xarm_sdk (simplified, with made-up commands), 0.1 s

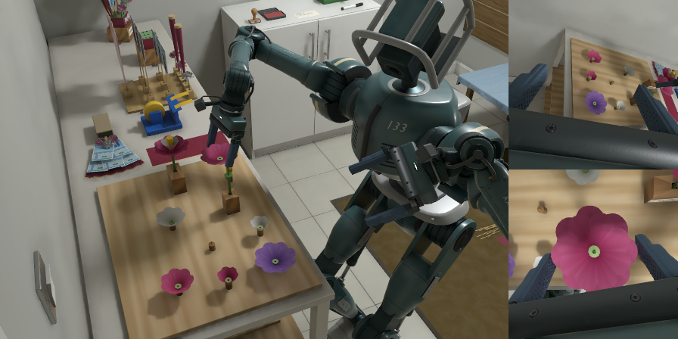R 425 -270 216, 33 -2 -94, -5 -100 0, 100. L 377 221 386, 75 -49 -45, -41 -87 27, 110. Base. Camera 932 735 1021, -41 -68 -61, -84 55 -4
right.set_servo_cartesian([424.6, -270.5, 216.4, -180.0, -19.1, -2.7])
right.set_gripper_position(774)
left.set_servo_cartesian([377.3, 220.6, 385.8, 148.9, -58.3, 1.9])
left.set_gripper_position(850)
base.move(0.0, 0.0, 0.0)

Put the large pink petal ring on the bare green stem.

right.set_servo_cartesian([414.2, -258.2, 209.4, -179.7, -18.8, -2.7])
right.set_gripper_position(773)
left.set_servo_cartesian([377.5, 220.3, 385.8, 148.9, -58.3, 1.9])
